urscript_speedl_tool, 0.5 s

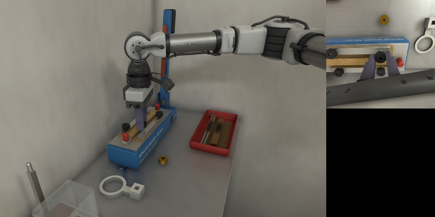R -63 315 559, 0 100 0, -19 0 -98, 24. Base. Camera 428, 0 43 90, 100 0 0

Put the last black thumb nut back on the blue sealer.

speedl(in_tool([0.001, 0.001, 0.008, 0.00, 0.00, 0.00]), a=5)
rq_move(226)
set_base([0.000, 0.000, 0.000])
